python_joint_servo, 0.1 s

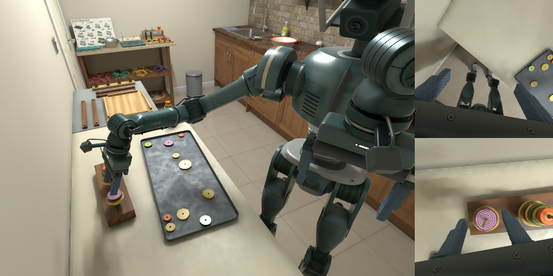R joints 41 47 -19 72 -137 85 17, 571 -498 136, 35 -12 -93, -32 -95 0, 60. L joints 122 21 -100 80 -61 97 -122, 474 81 403, 0 0 -100, 0 -100 0, 110. Torso joints 494. Base. Camera 807 68 690, -65 -49 -57, -60 80 0
right.servo_j([0.722, 0.825, -0.324, 1.259, -2.385, 1.486, 0.291])
right.gripper.move(0.060)
left.servo_j([2.134, 0.373, -1.749, 1.400, -1.062, 1.696, -2.128])
left.gripper.move(0.110)
torso.move(0.494)
base.move(0.000, 0.000, 0.000)

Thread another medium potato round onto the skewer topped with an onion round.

right.servo_j([0.753, 0.841, -0.316, 1.345, -2.365, 1.581, 0.314])
